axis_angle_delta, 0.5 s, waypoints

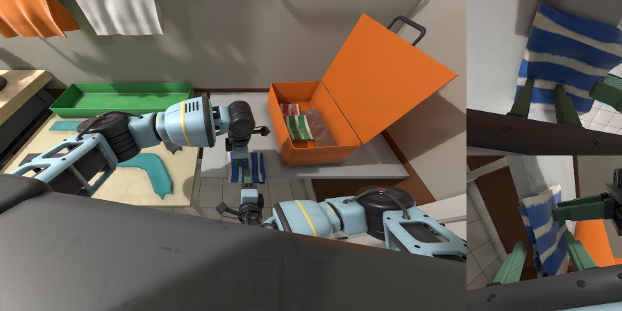R 418 1 782, 93 15 -35, 34 7 94, 57. L 488 40 797, 0 -1 -100, -98 -21 0, 30. Base. Head 9 57. Camera 182 11 1299, 53 9 -84, 16 -99 0

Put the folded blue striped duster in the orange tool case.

right position: 0.1 0.0 1.0; rotation: 0.15 -0.99 -0.06 2.1; gripper: 2.5
left position: 0.0 0.1 -0.1; rotation: 0.31 0.59 -0.74 0.2; gripper: 3.0
base: 0.0 0.0 0.0
head: 0.0 -0.1
